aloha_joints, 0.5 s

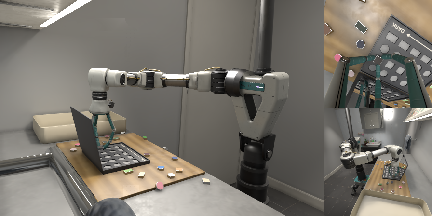R joints 92 56 -84 99 88 -93 -48, 624 -337 873, 0 0 -100, -1 100 0, 23, tips 0 -17 198, 16 9 199, -16 10 199. Torso joints 272. Base. Camera 968 600 1228, -57 -80 -18, -82 57 4
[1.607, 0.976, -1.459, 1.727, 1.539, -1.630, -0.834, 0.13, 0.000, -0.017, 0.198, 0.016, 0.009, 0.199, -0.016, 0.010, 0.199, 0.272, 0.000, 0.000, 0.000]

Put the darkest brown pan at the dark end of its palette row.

[1.602, 0.976, -1.460, 1.729, 1.536, -1.626, -0.836, 0.17, 0.000, -0.021, 0.199, 0.019, 0.011, 0.199, -0.020, 0.012, 0.199, 0.272, 0.000, 0.000, 0.000]
